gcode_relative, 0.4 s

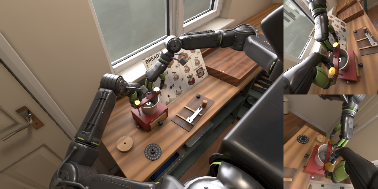R 493 -59 178, 0 -1 -100, 24 97 -1, 31, tips 16 24 124, 23 70 125, 6 70 125, -10 41 61, -22 40 56. L 494 66 179, 0 1 -100, -53 85 0, 31, tips 15 -24 124, 24 -70 125, 7 -69 125, -10 -42 58, -22 -41 53. Base. Camera 63 296 682, 62 -38 -69, -62 -77 -13

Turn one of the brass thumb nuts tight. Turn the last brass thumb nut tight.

T1 G91 G1 X-0.2 Y0.6 Z-0.1 A0.0 B0.3 C43.3 S32.4
T1 M100 (thumb) -1.1 -0.6 0.0
T1 M100 (middle) 1.0 0.5 0.0
T1 M100 (ring) 0.1 0.1 1.5
T1 M100 (little) -0.4 0.1 0.9
T2 G91 G1 X0.9 Y-0.3 Z-0.6 A-0.2 B-0.2 C42.9 S32.9
T2 M100 (thumb) 0.2 1.2 0.0
T2 M100 (index) -0.1 -1.0 0.0
T2 M100 (ring) 0.1 0.5 4.8
T2 M100 (little) 0.3 0.5 3.7
